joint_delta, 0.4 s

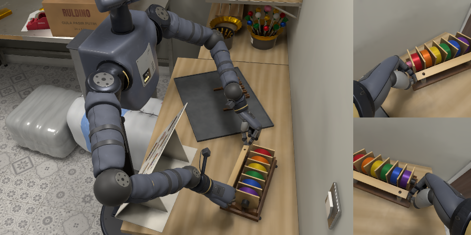R joints 76 63 -120 114 7 -32 120, 478 -217 90, 5 41 -91, 99 -12 0, 0, tips 14 38 123, 18 49 125, 7 44 68, -10 41 61, -21 40 55. L joints 47 41 -79 105 27 -44 79, 508 52 89, -5 -42 -91, -99 12 0, 0, tips 14 -40 124, 17 -51 126, 7 -43 69, -10 -41 61, -22 -40 55. Torso joints 844. Base. Camera 569 -931 1170, -25 67 -69, 95 31 -4

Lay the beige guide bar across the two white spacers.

R562472450473633541443500t501504499i500503500m500500499r500500499l500500500 L537487485475605479463500t500497499i501504499m500500500r500500500l500500500 B500500500
